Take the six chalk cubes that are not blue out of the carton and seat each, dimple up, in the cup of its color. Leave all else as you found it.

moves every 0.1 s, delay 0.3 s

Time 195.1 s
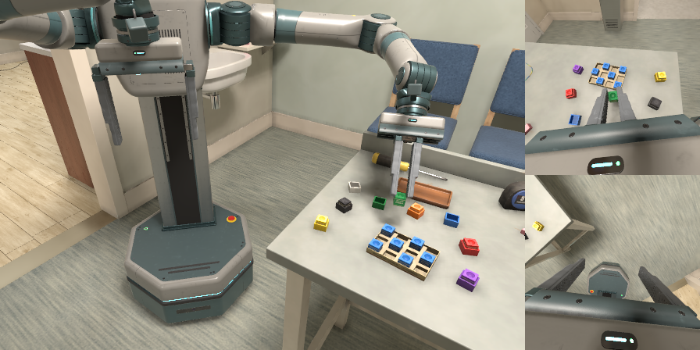C532 R451565395500600500401500483128e367509410 L573600400479574436405501532021e587539528

L497511508500504500500
L498505503
hold
hold
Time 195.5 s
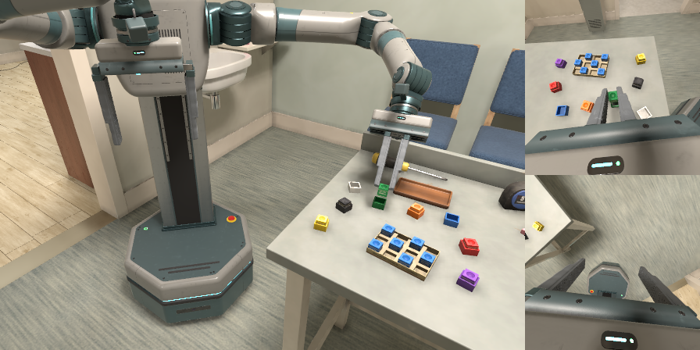C532 R451565395500600500401500483128e367509410 L570605412470574440410500545021e587538537

hold
L499503501500501500500e500507497
L499506501
L499509501500502500500
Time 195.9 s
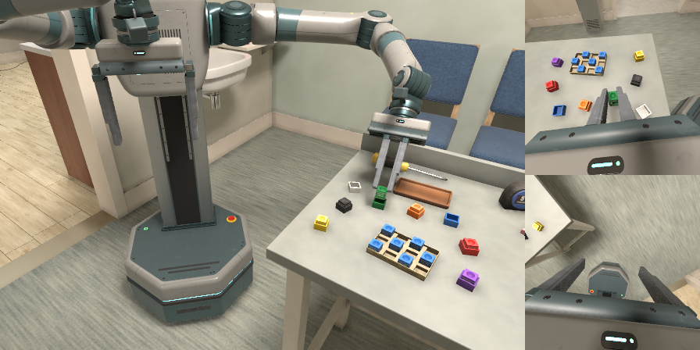C532 R451565395500600500401500483128e367509410 L570606413469574440411500546021e587539537

L499508501
L498509501
L499509501
L499508501
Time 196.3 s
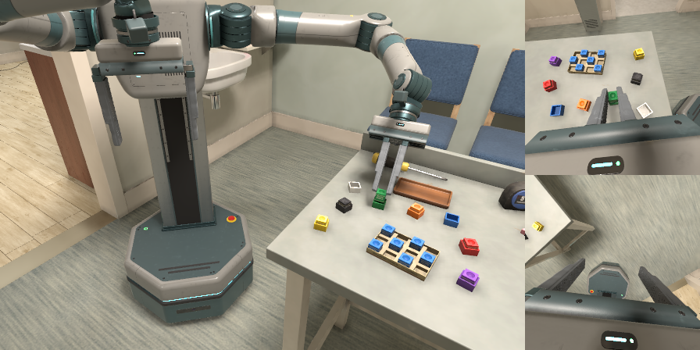C532 R451565395500600500401500483128e368510411 L570609413468574441412500547021e587540537

L499507501
L499504501
hold
hold
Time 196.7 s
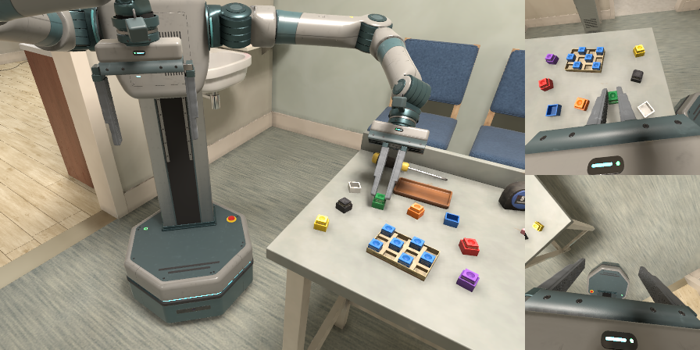C532 R451565395500600500401500483128e368510411 L570612413468574441412500548021e587541536

hold
hold
L499500501500500500510
L499500501500500500509
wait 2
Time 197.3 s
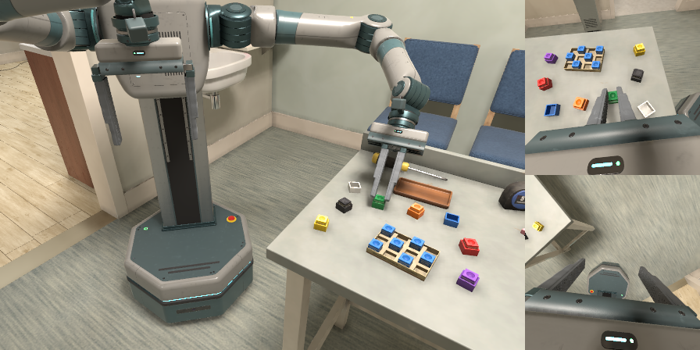C532 R451565395500600500401500483128e368510411 L570613413468574441412500548021e587541536

L499493501
L499486501
L499474500
L499461500
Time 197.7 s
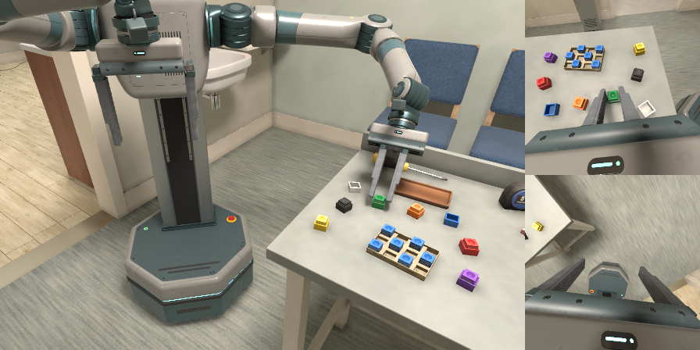C532 R451565395500600500401500483128e368510411 L570613413468574441412500548030e587541536

L498450500500500500530
L498443501
L498446501500500500538
L499455501
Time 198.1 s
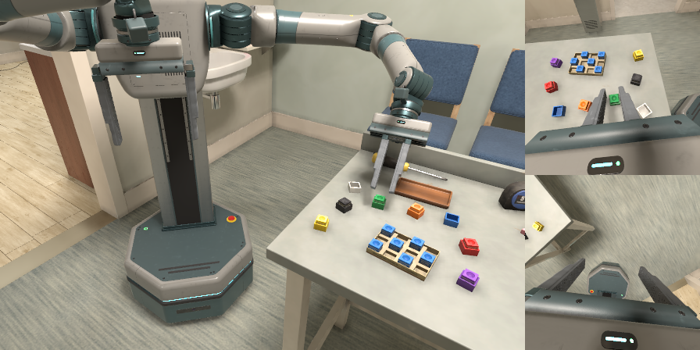C532 R451565395500600500401500483128e368510411 L570605413468574441412500548030e587540537

L499469501
L499483501
hold
hold
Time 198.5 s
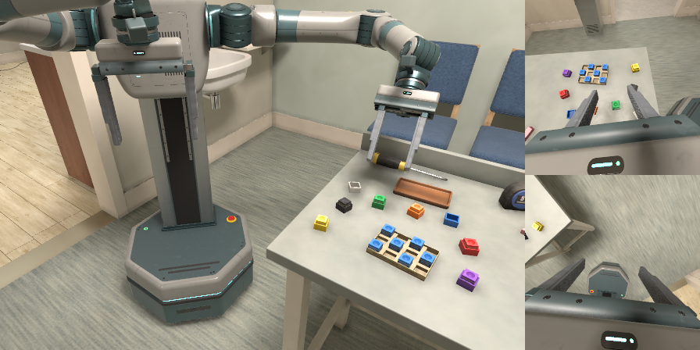C532 R451565395500600500401500483128e368510411 L570588413468574441412500547070e587537538

hold
hold
hold
hold
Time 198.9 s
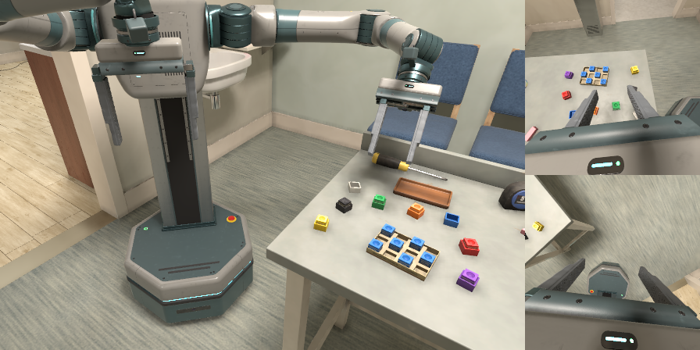C532 R451565395500600500401500483128e368510411 L570586413468574441412500547070e587537538

hold
L499498501
hold
hold
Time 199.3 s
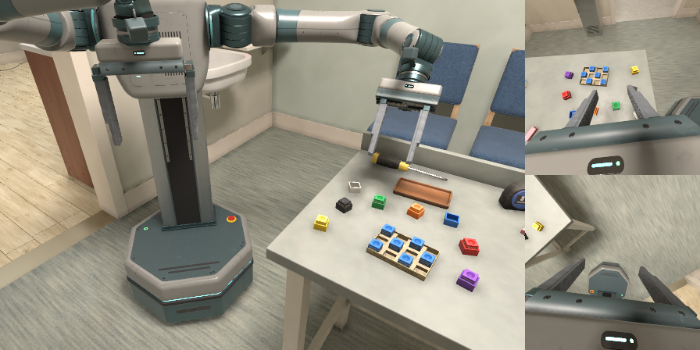C532 R451565395500600500401500483128e368510411 L570586413468574441412500547070e587537538

hold
hold
hold
hold
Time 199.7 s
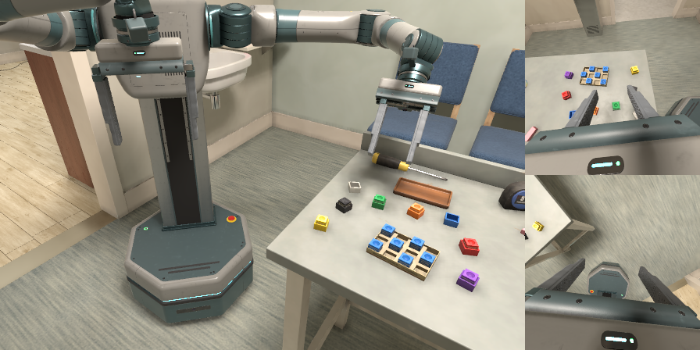C532 R451565395500600500401500483128e368510411 L570586413468574441412500547070e587537538

done
